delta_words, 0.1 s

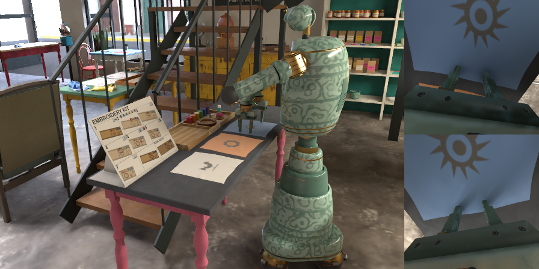R 323 667 2053, 0 100 0, -89 0 45, 49. L 230 667 1862, 0 100 0, 89 0 -45, 51. Base. Camera 1520, -1 35 94, 100 2 0

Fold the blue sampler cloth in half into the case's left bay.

R down 2 near 1 tipaway 0 L right 1 down 3 tipaway 0 B500500500
